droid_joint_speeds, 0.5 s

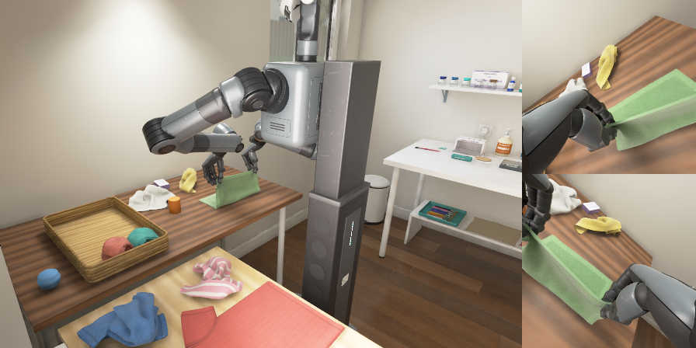R joints -10 14 -32 123 -4 -88 31, 404 -134 851, -26 0 -97, 97 2 -26, 0, tips 15 35 125, 24 50 125, 6 51 125, -13 47 121. L joints 44 51 -84 125 26 -80 99, 416 66 854, -25 -3 -97, -96 -12 25, 0, tips 18 -43 122, 25 -58 125, 6 -55 123, -13 -52 121. Torso joints 722. Base. Camera -560 910 1378, 61 -70 -36, -75 -66 2

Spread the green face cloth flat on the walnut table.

[0.32, -0.09, 0.13, -0.42, 0.22, -0.09, -0.05, 1.00, 0.000, 0.000, 0.000, 0.000, 0.000, 0.000, 0.000, 0.000, 0.000, 0.000, 0.000, 0.000, 0.11, -0.11, 0.06, -0.38, 0.39, 0.23, -0.31, 1.00, 0.000, 0.000, 0.000, 0.000, 0.000, 0.000, 0.000, 0.000, 0.000, 0.000, 0.000, 0.000, 0.000, 0.000, 0.000, 0.000]
